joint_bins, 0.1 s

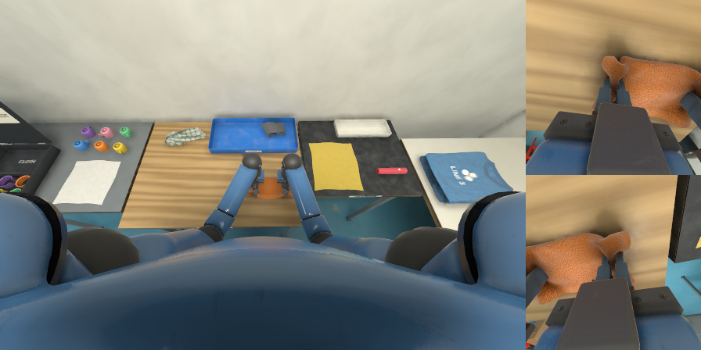R joints -15 4 95 0 -98 18, 450 -114 812, 2 0 -100, -4 -100 0, 12. L joints -25 8 90 0 -96 23, 454 41 811, 3 0 -100, -4 -100 0, 13. Torso joints 717. Base. Head 0 63. Camera 92 0 1623, 46 0 -89, 0 -100 0

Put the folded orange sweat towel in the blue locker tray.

129 134 132 127 122 126 17 130 133 133 127 122 126 20 128 128 128 128 128 128
